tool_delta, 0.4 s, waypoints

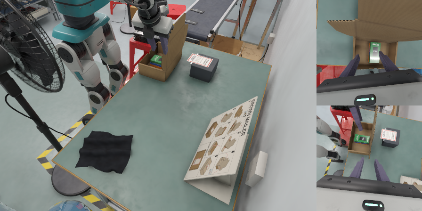R 6 434 679, 17 90 39, 90 1 -44, 40. L 36 540 928, 14 95 -29, -23 -25 -94, 76. Base. Camera 1390, 0 75 66, 100 0 0

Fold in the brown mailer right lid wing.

R500500500 L512455460481466466500 B500500500
